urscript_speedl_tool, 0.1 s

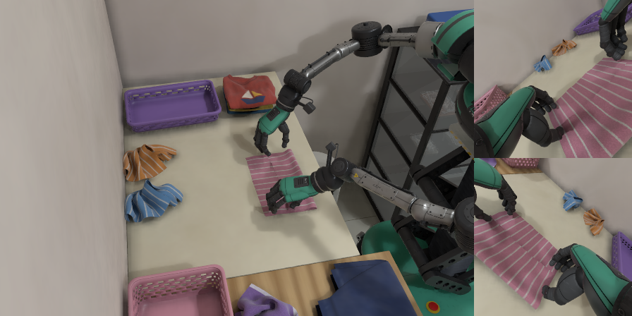R 121 966 1046, 18 98 -3, -91 15 -39, 42, tips 15 18 124, 21 75 125, 4 75 125, -13 76 122, -28 78 109. L 132 986 838, -20 98 8, 98 21 -3, 39, tips 15 -20 124, 21 -74 125, 4 -74 125, -13 -75 122, -28 -76 110. Base. Camera 1772, 0 69 72, 100 0 0

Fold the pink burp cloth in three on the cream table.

speedl(in_tool([0.001, -0.027, 0.000, -0.03, -0.05, 0.00]), a=5) # right
rq_move(140) # right
set_thumb([0.000, 0.000, 0.000]) # right
set_index([0.000, 0.009, 0.000]) # right
set_middle([0.000, 0.009, 0.000]) # right
set_ring([0.000, 0.000, 0.000]) # right
set_little([0.000, 0.000, 0.000]) # right
speedl(in_tool([-0.005, -0.003, 0.008, 0.00, 0.00, 0.00]), a=5) # left
rq_move(151) # left
set_thumb([0.000, 0.000, 0.000]) # left
set_index([0.000, 0.000, 0.000]) # left
set_middle([0.000, 0.000, 0.000]) # left
set_ring([0.000, 0.000, 0.000]) # left
set_little([0.000, 0.000, 0.000]) # left
set_base([0.000, 0.000, 0.00])
